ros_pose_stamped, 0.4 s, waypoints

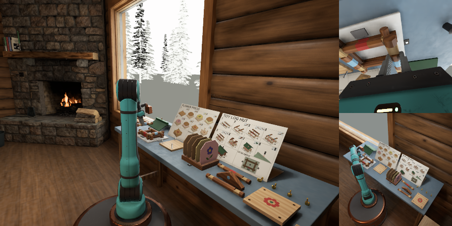R 412 420 93, 33 -2 -94, 7 100 1, 23. Base. Camera -448 -938 540, 63 74 -21, 76 -64 3
pose: {position: {x: 0.4116, y: 0.4196, z: 0.0928}, orientation: {x: 0.033, y: 0.985, z: -0.002, w: 0.168}}
gripper: {position: 0.0229}
base: {forward: 0.0000, left: 0.0000, turn_left: 0.000}

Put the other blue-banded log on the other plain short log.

pose: {position: {x: 0.4159, y: 0.4028, z: 0.0767}, orientation: {x: 0.035, y: 0.985, z: -0.005, w: 0.169}}
gripper: {position: 0.0000}
